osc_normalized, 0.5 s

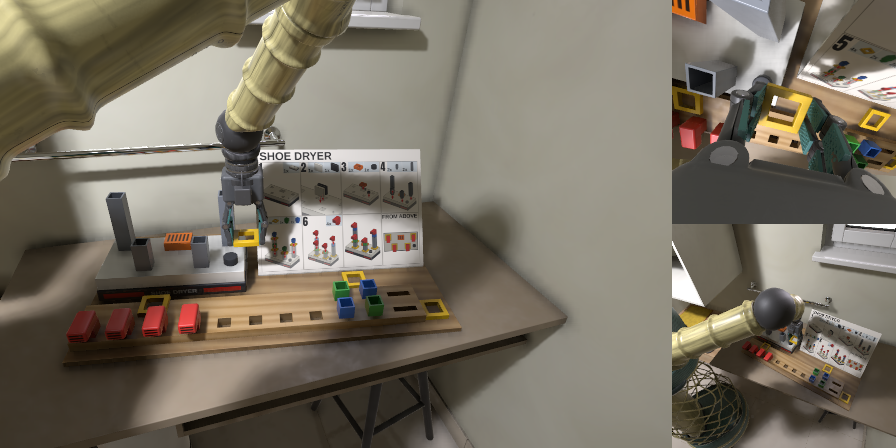R 735 -163 152, 1 0 -100, 48 -88 0, 53. Camera 72 -561 633, 83 24 -51, 32 -95 6

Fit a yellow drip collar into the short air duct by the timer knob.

[-0.227, 0.499, 0.126, 0.000, 0.000, 0.001, 0.17]
